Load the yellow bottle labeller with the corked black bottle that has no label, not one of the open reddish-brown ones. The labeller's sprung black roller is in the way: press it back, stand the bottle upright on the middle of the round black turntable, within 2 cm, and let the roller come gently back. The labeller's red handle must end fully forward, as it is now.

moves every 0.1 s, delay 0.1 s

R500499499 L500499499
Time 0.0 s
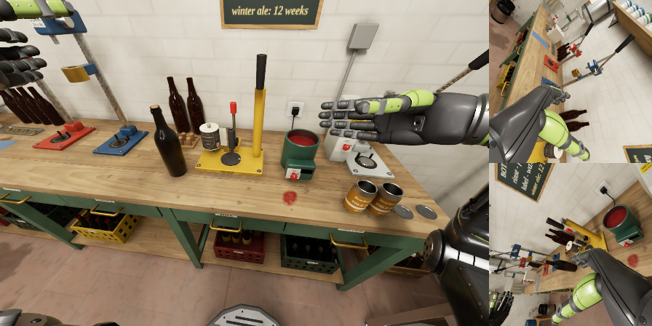C541 R540527312400504508509540591096t515488623i521606624m504606625r487607622l472604602e607589278 L430502324522501597593468479096t515512623i521394624m504394625r487393622l472396602e382511235

Lt500501499i500498499
Lt500508497i500491496m500495498r500498499
Lt499515492i500484491m500490494r500492495l499495497
Lt501520487i500479485m500481487r500485490l499489492
Lt502517487i500483488m500482486r500483488l498483485
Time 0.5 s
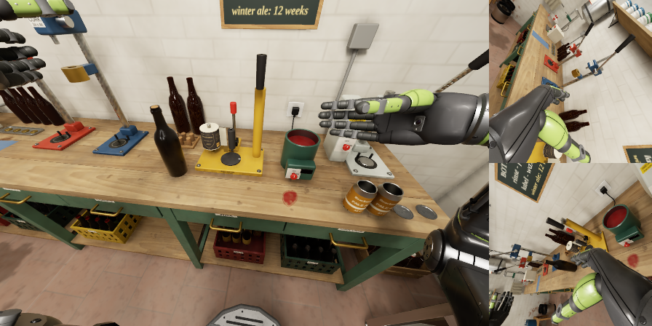C541 R540527312400504508509540591096t515488623i521606624m504606625r487607622l472604602e607589278 L430502324522501597592468479096t515519620i521388622m504389623r487390620l472395602e382511235

Lt500510491i500490490
Li500495494m500493494r500492494
Lt499501498m500497498r500494495l500496495
Lt500499500i500501500m500501501r500498499l500498498
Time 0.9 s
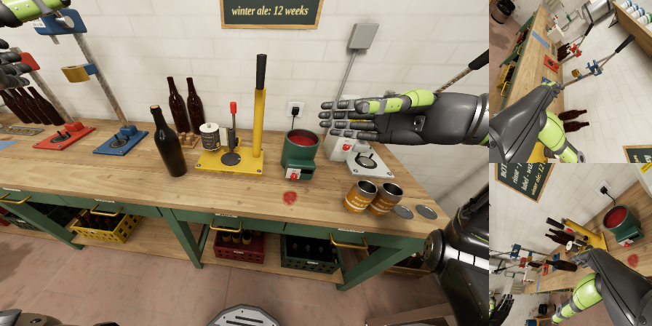C541 R540527312400504508509540591096t515488623i521606624m504606625r487607622l472604602e607589278 L430502324522501597592468479096t515536607i521371608m504371609r487373608l470379589e382511235

L502503500498501497500t500491508i500512510m500512510r500511508l502505505
L504509500495502493500t500488510l501505505
L507518500491502486500i500506505m500505504r500505504l501503503
L511527500486503479500t500491505i500503501m500502500r500503502l500503503
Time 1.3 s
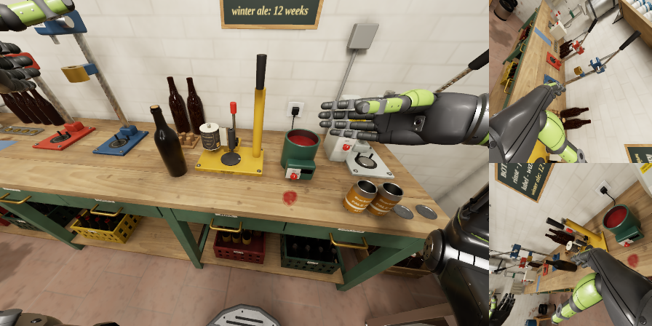C541 R540527312400504508509540591096t515488623i521606624m504606625r487607622l472604602e607589278 L431504324524503597590463479096t515529613i521379615m504379616r487379613l472382592e382511235

L517535498482504473500t500502498i500502502m500502502
L522539494478504468500t500503498i500502502
L526538489477503465500t500502498m500502502r500501501
L528534485476501464500t500497502i500502501
